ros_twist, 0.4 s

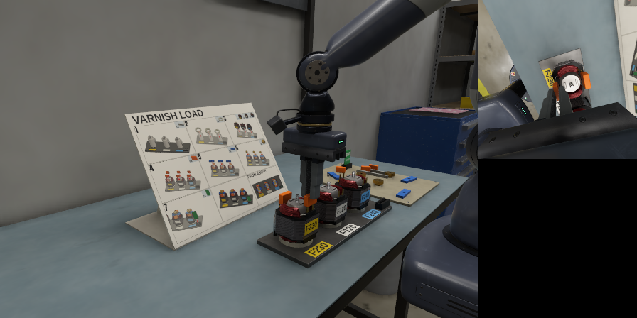R 335 181 117, 0 0 -100, 100 0 0, 9. Base. Camera 8 691 331, 70 -67 -25, -70 -72 0

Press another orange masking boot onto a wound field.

twist: {linear: {x: -0.001, y: 0.000, z: -0.019}, angular: {x: 0.02, y: -0.01, z: 0.00}}
gripper: {position: 0.000}
cmd_vel: {linear: {x: 0.000, y: 0.000}, angular: {z: 0.000}}
